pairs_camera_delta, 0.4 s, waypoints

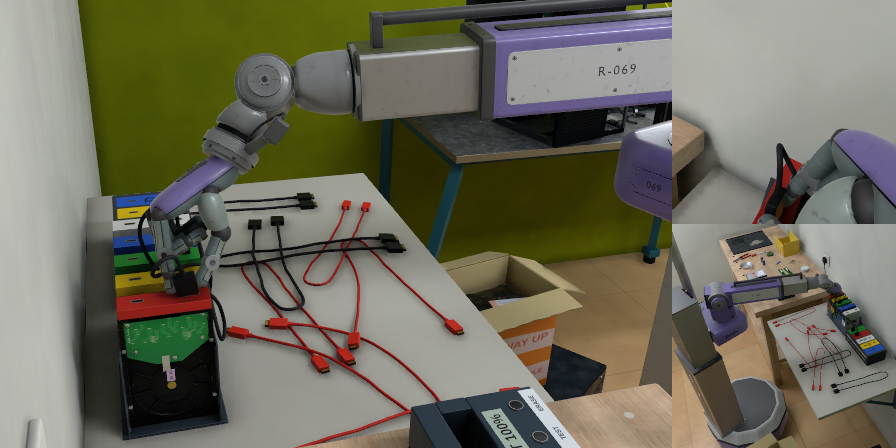R -158 60 851, 11 99 8, -94 13 -31, 0, tips 22 40 119, 14 72 123, 7 32 70, -8 29 63, -17 31 56. Base. Camera 604, 2 -90 -43

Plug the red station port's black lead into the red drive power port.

position x=-2 y=-4 z=-2 rotation rx=+0.3 ry=+0.0 rz=+0.0 thumb thumb_x=-4 thumb_y=+18 thumb_z=-9 index index_x=+5 index_y=-33 index_z=-9 middle middle_x=+0 middle_y=+0 middle_z=-1 ring ring_x=+0 ring_y=+0 ring_z=-1 little little_x=+1 little_y=+0 little_z=+1 | base forward=+0 left=+0 turn_left=+0.0
